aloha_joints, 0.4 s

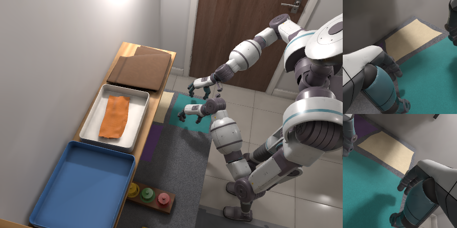R joints 22 67 -54 124 13 -57 73, 470 -297 65, 2 3 -100, 100 -5 2, 60, tips 21 18 153, 30 98 155, 5 98 154. L joints 19 11 -52 113 -12 -86 50, 483 -105 69, 2 -2 -100, -100 5 -2, 60, tips 21 -18 153, 30 -98 155, 6 -98 155. Torso joints 569. Base. Camera 420 898 1522, 10 -57 -82, -97 -23 4
[0.331, 0.198, -0.903, 1.977, -0.205, -1.504, 0.878, 0.50, 0.021, -0.018, 0.153, 0.030, -0.098, 0.155, 0.006, -0.098, 0.155, 0.380, 1.175, -0.943, 2.171, 0.220, -0.986, 1.267, 0.50, 0.021, 0.018, 0.153, 0.030, 0.098, 0.155, 0.005, 0.098, 0.154, 0.569, 0.000, 0.000, 0.000]

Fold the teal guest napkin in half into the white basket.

[0.318, 0.200, -0.906, 1.953, -0.217, -1.474, 0.890, 0.50, 0.021, -0.017, 0.153, 0.030, -0.098, 0.155, 0.006, -0.098, 0.154, 0.368, 1.157, -0.947, 2.144, 0.199, -0.970, 1.269, 0.50, 0.021, 0.018, 0.153, 0.030, 0.098, 0.155, 0.005, 0.098, 0.154, 0.569, 0.000, 0.000, 0.000]
